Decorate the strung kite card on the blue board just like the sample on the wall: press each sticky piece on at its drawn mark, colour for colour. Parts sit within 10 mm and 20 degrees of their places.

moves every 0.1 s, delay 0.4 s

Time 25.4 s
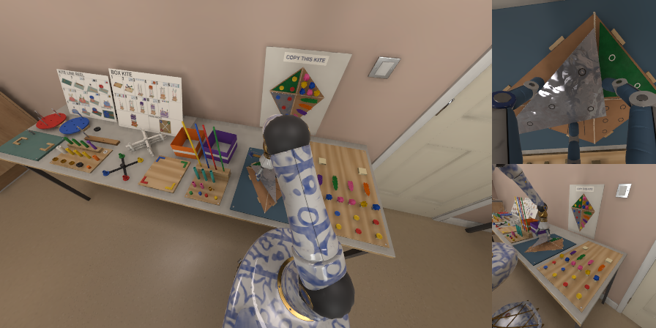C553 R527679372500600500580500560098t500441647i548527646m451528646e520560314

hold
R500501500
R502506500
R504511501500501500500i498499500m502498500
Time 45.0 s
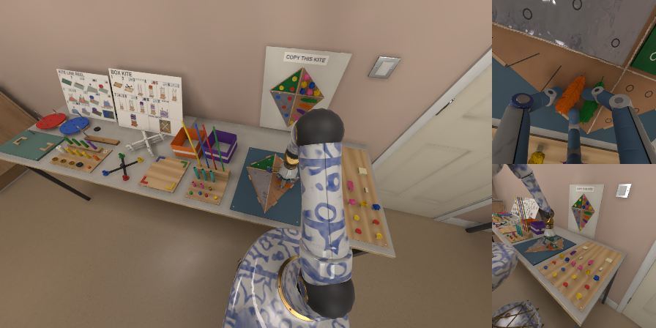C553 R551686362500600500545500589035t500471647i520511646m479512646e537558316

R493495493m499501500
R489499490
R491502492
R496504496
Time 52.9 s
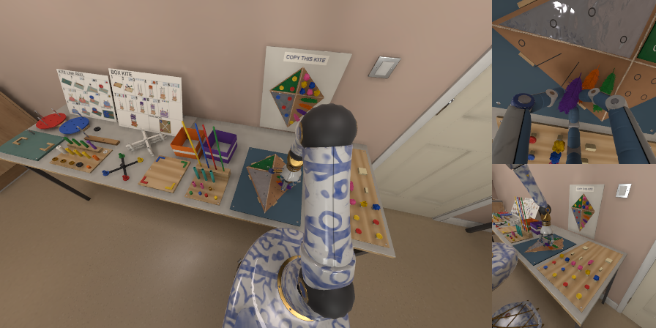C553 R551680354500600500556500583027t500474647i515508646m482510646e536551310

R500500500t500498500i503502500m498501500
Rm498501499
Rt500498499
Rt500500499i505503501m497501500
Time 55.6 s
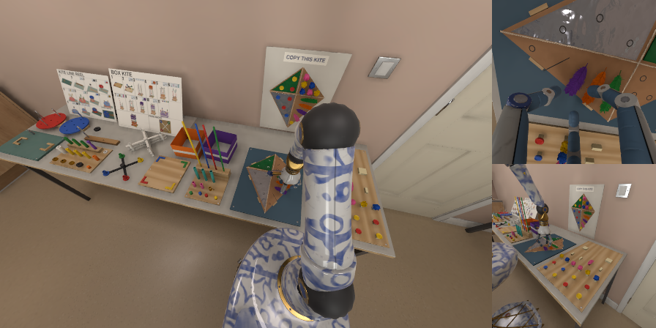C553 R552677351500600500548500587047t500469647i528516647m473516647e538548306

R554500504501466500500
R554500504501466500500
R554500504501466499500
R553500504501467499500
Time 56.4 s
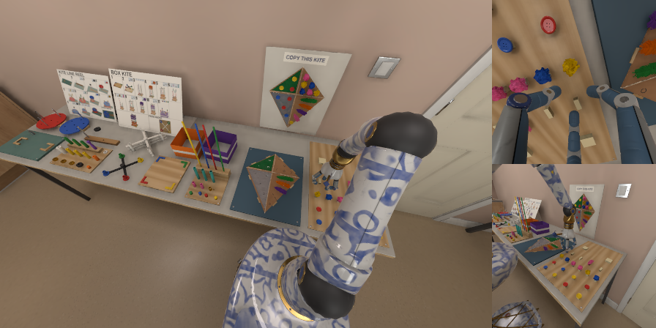C553 R598675354499600500452500588046t500469647i527515647m473516647e571553306

R545509503501472499500
R532511503500482499500
R518511502500492499500
R508507501501497499500
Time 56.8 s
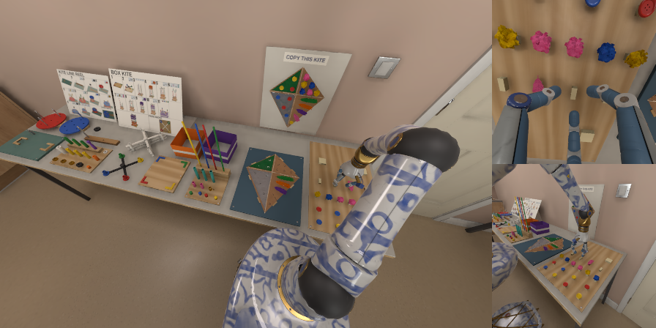C553 R622675356499600500415499553046t500469647i527515647m473516647e587561304

hold
hold
hold
R500508500500499500500
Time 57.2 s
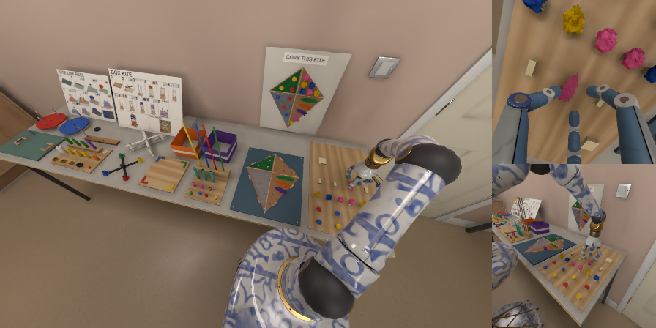C553 R637679357499600499404499527046t500469647i527515647m473516647e597571304

R500516501500498500500
R500518501
R500514501t500503500i497498500m503498500
R500508500t500505500i495497500m505497500
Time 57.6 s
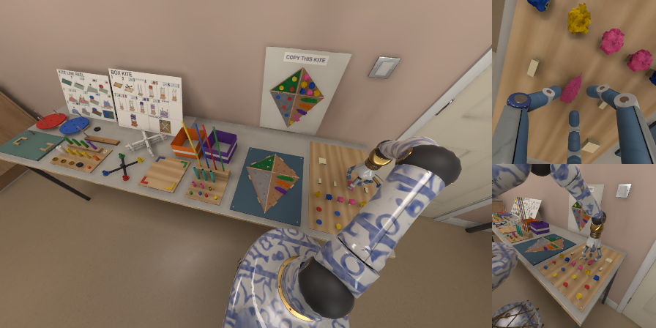C553 R637680357500600500404500526046t500469647i527515647m473516647e597571303

Rt500505500i495497500
Rt500505500i495497500m505497500
Rt500505500i495497500m505497500
R500500500t500501500i495497500m505497500
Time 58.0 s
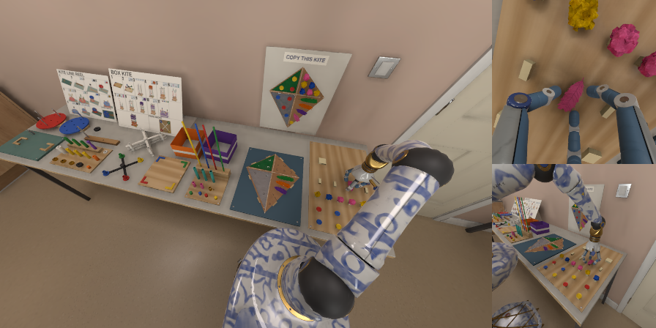C553 R637686357500600500403500525045t500469647i526515647m474515647e598575305

Rt500501499i498499499m501499499
Rt500505498i495497497m505497497
Rt500509497i491495496m508495496
Rt500511496i489493495m511493495
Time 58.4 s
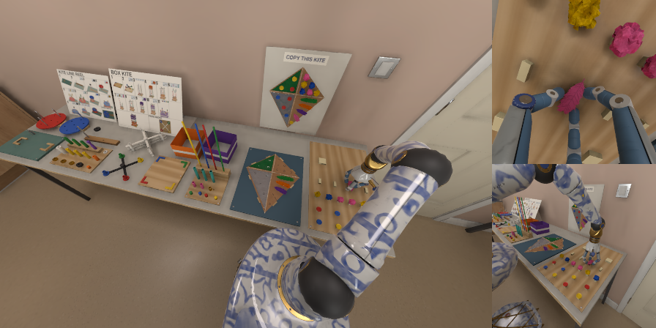C553 R637687357500600500403500525033t500475647i521512647m479512647e599575305

hold
Ri492493496m508493496
R500498500
R500492500i493492496
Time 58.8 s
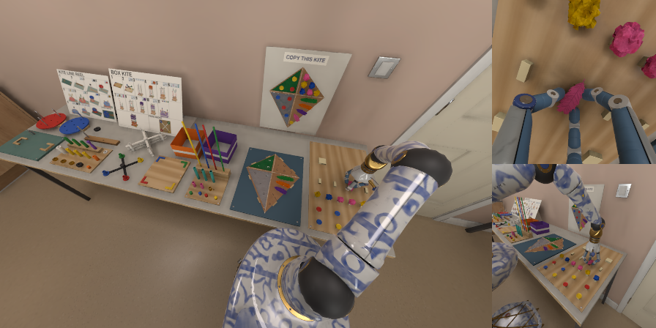C553 R637687357500600500403500525029t500476647i518511646m482511646e599576305

R500486500
R500484500
R500486500
R500491500
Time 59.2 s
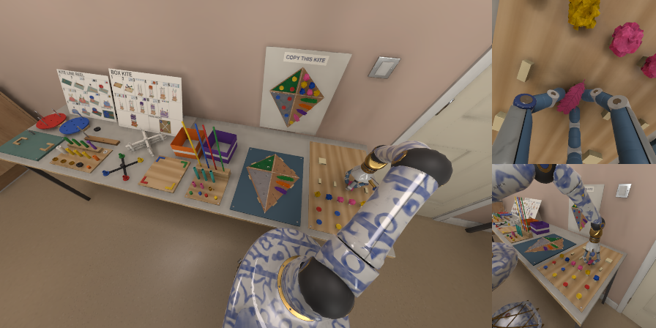C553 R637687357500600500403500525027t500476647i517511646m483511646e598575305

Ri493492496m506492496
hold
hold
R492494499500503500500
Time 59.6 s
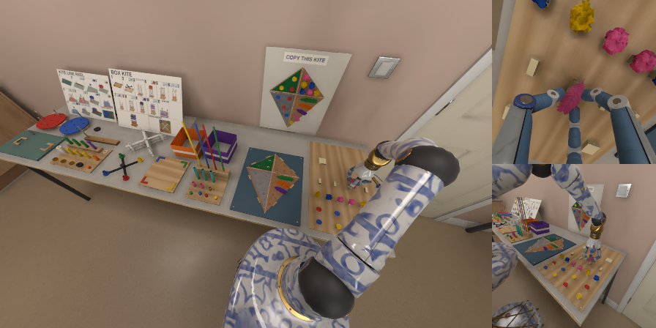C553 R637680357500600500403500525027t500476647i517511646m483511646e597572304

R483488497500508500500
R470488495499518500500i494491496m506493497
R461492494499527500500
R456496494499532500500
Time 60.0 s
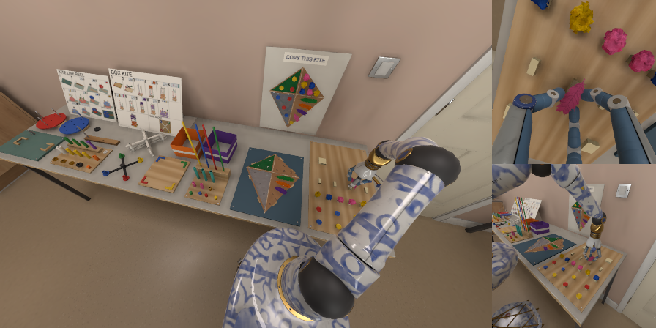C553 R637680357500600500403500525027t500475647i517511646m483510646e597571304

R456498493499533501500
R455499492499533501500
R455500492499533500500
R455500493500533500500
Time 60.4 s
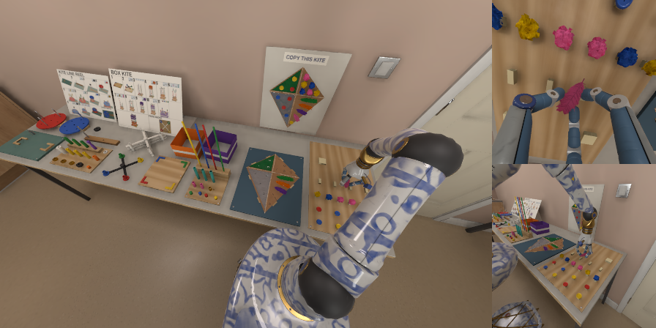C553 R623676355501600500415500553027t500475647i518510646m483510646e589563303

R455500493500533501500
R455499493499533501500t500511496i494492496m505493497
R455499494499533500500
R455500493499532500500
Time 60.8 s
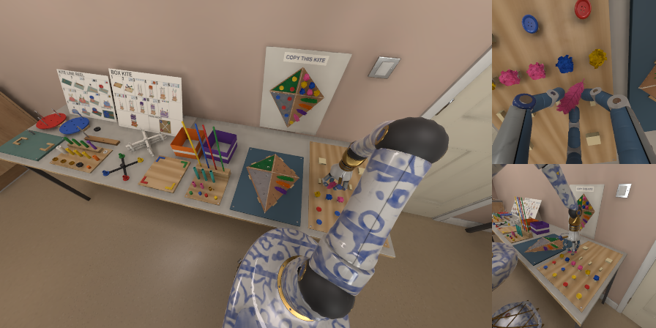C553 R604676352501600500452500587027t500475647i518510646m483510646e576554305

R455500492499533501500e464493500
R456500493500533501500
R455500494500533500500i495491497m504493498
R455500493499533500500
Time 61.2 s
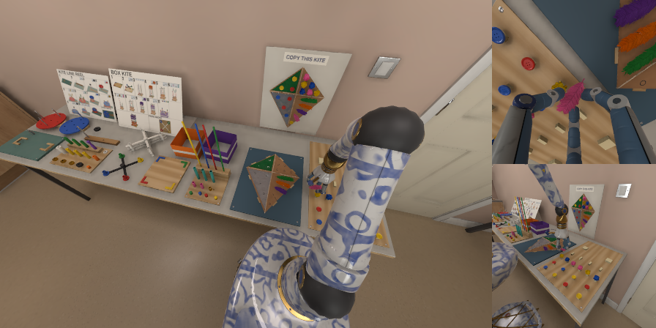C553 R584675350501600500499500600027t500475647i518510646m483510646e561549305

R455500493499533501500
R455504493500533501500
R457509493500532500500i495492496m504492496
R465516494500526500500
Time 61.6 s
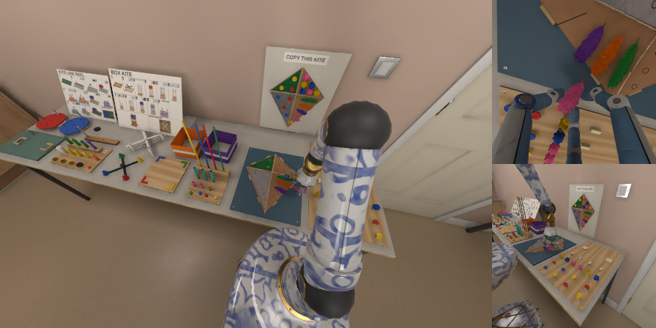C553 R564675347500600500547500588028t500475647i518510646m482510646e546546305

R473522496500519500500t500509497i496494498m503494498
R485520498500511500500t500503499i499498500m501498500
R494514499t500499500i501500501m500501501
R499507499500500501500i501500500m499501500
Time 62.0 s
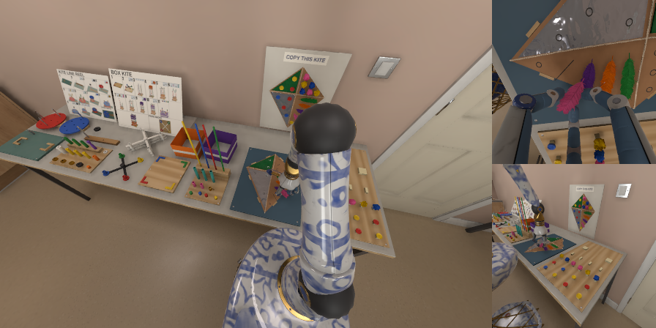C553 R545678344500600500583500556028t500475647i518510646m482510646e532546303

R500502500t500499500i502501500m498501500
Rt500498500m497501500
Rt500497500i504502500m497502500
hold
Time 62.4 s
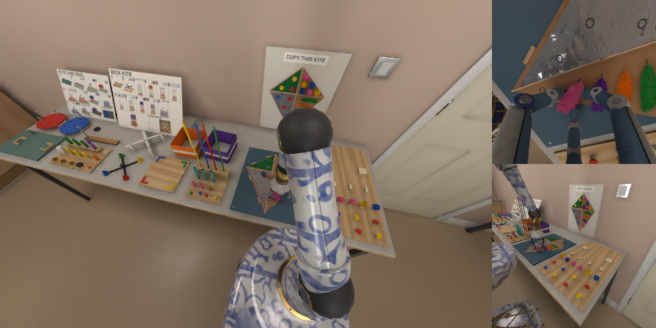C553 R540686343501600500590500544030t500473647i519510647m482511647e526551307

Rt500500499i504502500m497502500
Rm497501500
R499496500t500502500i501501500
R497494499t500501500
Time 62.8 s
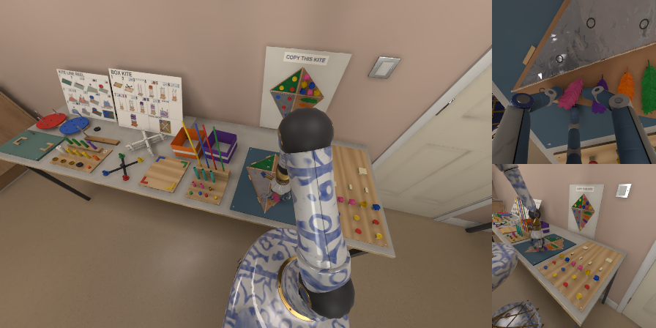C553 R540686343500600500589500545036t500471647i521512647m479512647e527551308

R490495498
R485499498
R487502498
R493504499
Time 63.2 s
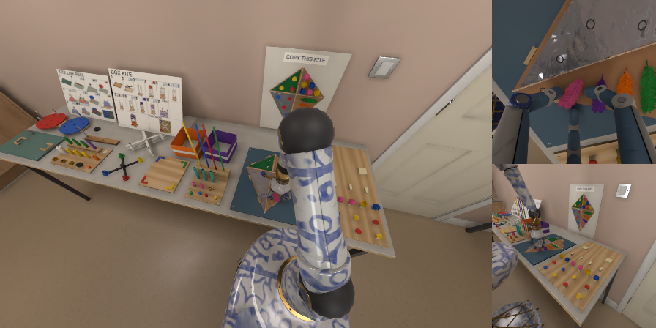C553 R539685343500600500589500545040t500472647i524513647m476514647e527551307

R498504500
R500504500
hold
Ri501501500m500501500
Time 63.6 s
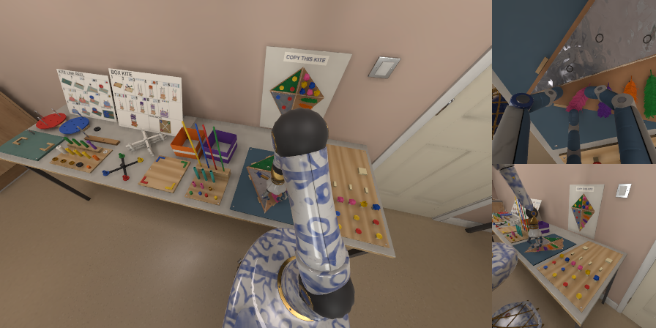C553 R534685342500600500589500545040t500472647i524513647m476514647e524550306

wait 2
R503493499500499500500t500502499i497499499m503499499
R508485498500495500500t500506498i493496498m507496498
R516479495500485500500t500509497i489494496m511494496
R522477493500475500500
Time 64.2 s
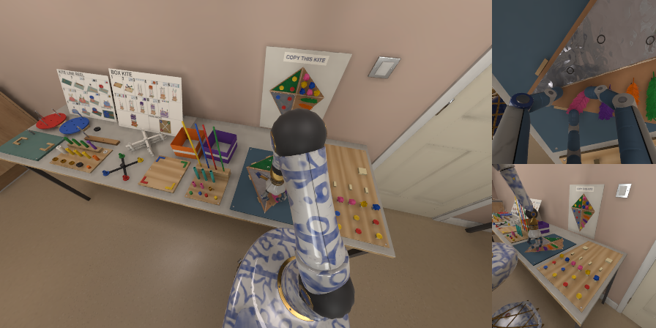C553 R534686342500600500589500545039t500472647i524513646m476514646e523551306

R528481492499470500500t500496502i505503502m495503502
R532489491499469500500
R534495490500470500500
R534498490500470500500
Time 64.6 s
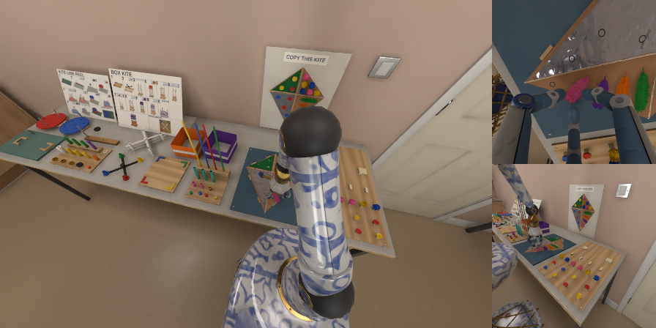C553 R539679341500600501581500558024t500479644i517509644m483510644e526547302

R534499490500469500500
R534500490500469500500
R535500490500469499500
R535499490500470499500
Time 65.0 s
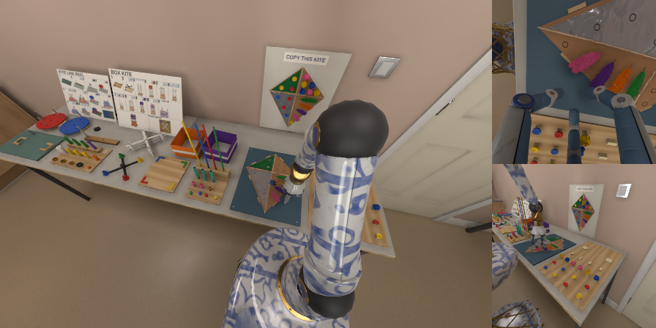C553 R553675336500600500547500588036t500474647i523513646m478513646e538542298

R535500490500469500500
R535502490500469500500
R533505490500470500500
R530508491500472499500
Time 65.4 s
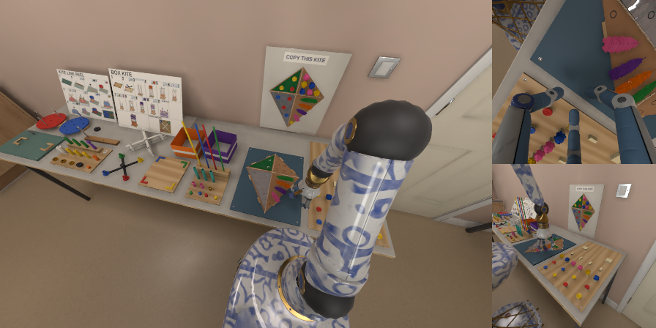C553 R568675332500600500502500600038t500473647i523513646m477514646e550541296

R523510493500480499500
R515509496500490500500
R507506498500496500500
hold
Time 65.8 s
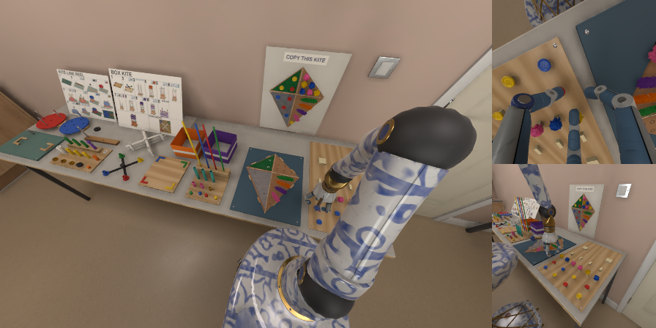C553 R582676328499600500457500590038t500473647i523513646m477514646e563541294

hold
hold
R500508499
R500516499
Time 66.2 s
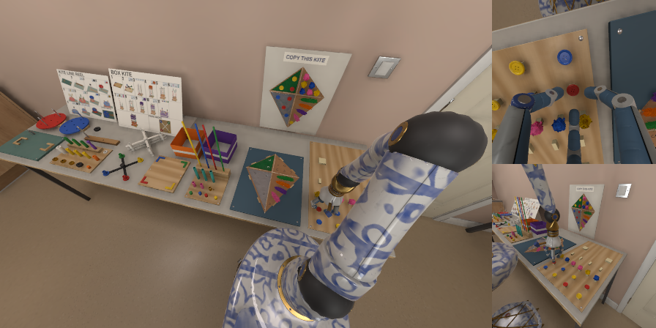C553 R588679326500600500444500583038t500473647i523513646m477514646e570544294

R500517499
R500514499t500503500i498499500m502499500
R500508499t500506500i496498500m504498500
R500503500
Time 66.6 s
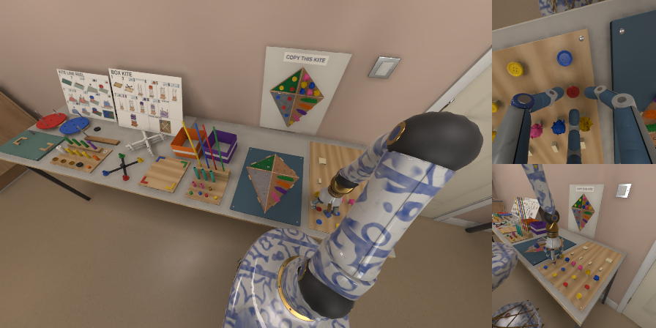C553 R588682326500600500444500583038t500473647i523513646m477514646e570545296

Rt500506500i496498500m504497500
Rt500506500i496498500m504497500
Rt500506500i496498500m504497500
Rt500500499i496498500m504498500
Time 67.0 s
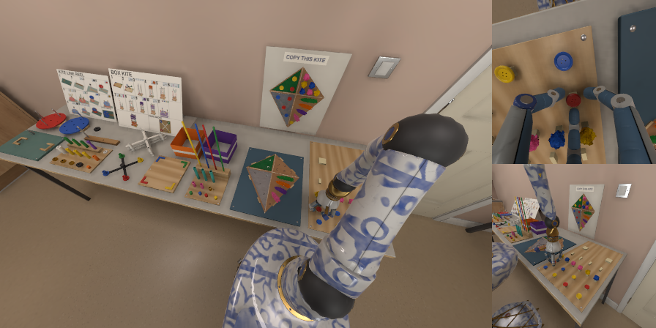C553 R588687325500600500444500583032t500477647i521512647m479513646e573549299

Ri496498500m502499500
Ri496497500m500500499
Rt500504499i498499499m503499499
Rt500508498i495497497m507496497
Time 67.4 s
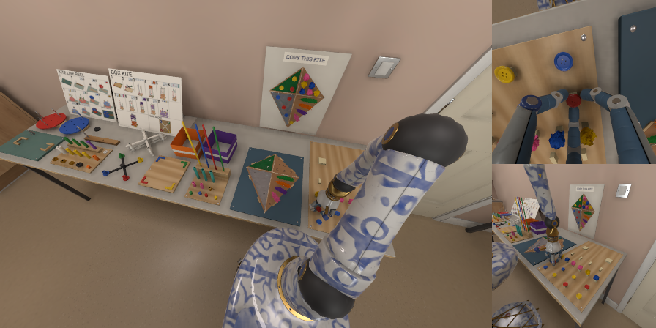C553 R588687325500600500444500583023t500482648i517510647m483510647e573549300

Rt500507498
hold
hold
R500498500i494497497
R500492500
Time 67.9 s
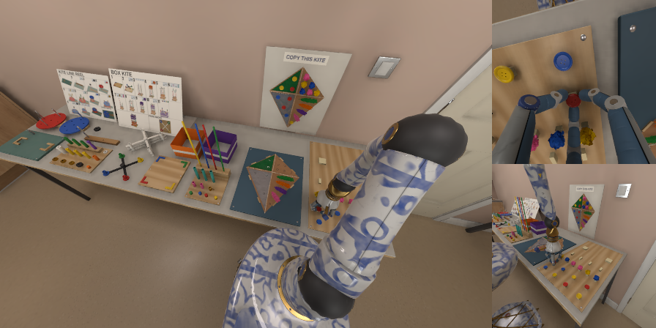C553 R588687325500600500444500583021t500482647i515509647m484510647e573549300

R500486500
R500484500
R500486500
R500492500
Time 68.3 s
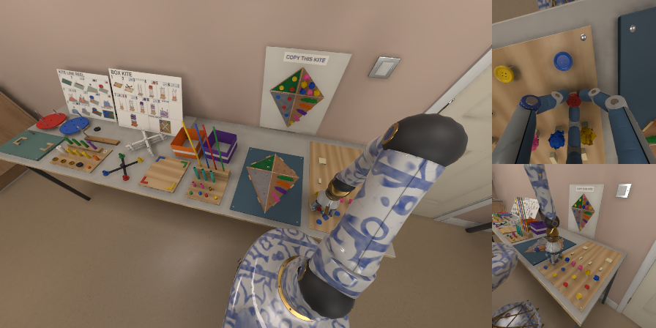C553 R588687325500600500444500583020t500482647i515509646m484510647e573549299

R500497500
hold
hold
R496494505
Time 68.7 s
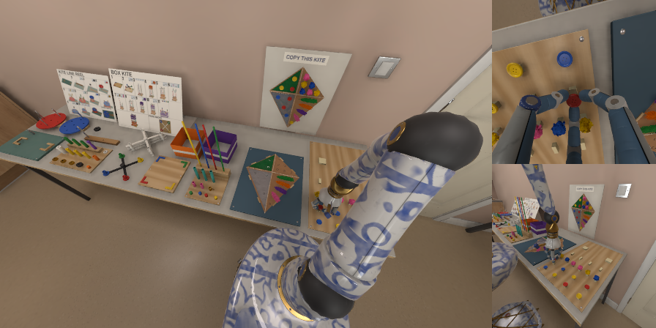C553 R588681325500600500444500583020t500482647i515509646m484510647e570545295

R490489512e486495500
R480489523
R471492532
R465496540
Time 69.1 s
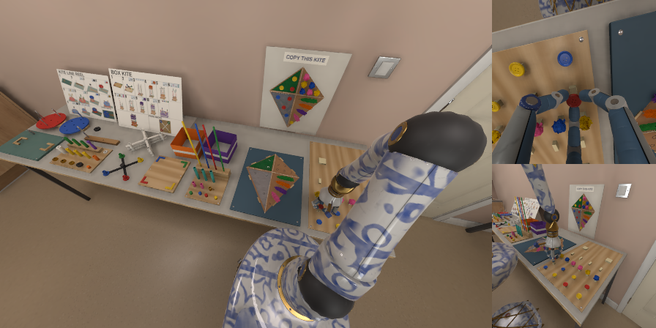C553 R588680326500600500444500583020t500482647i515509646m484510647e570544295

R462499544
R460500545
R460500545m506495497
R460500545
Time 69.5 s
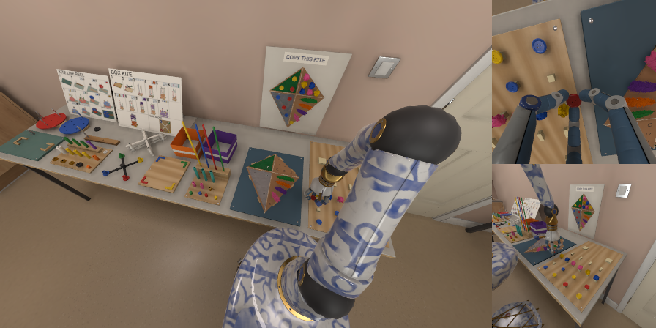C553 R578675337500600500444500583020t500482647i515509646m484510647e562543297

R460500545i493496497m507494497
R459500545t500506498m508494496
R460501545i492495496
R462505544t500507497
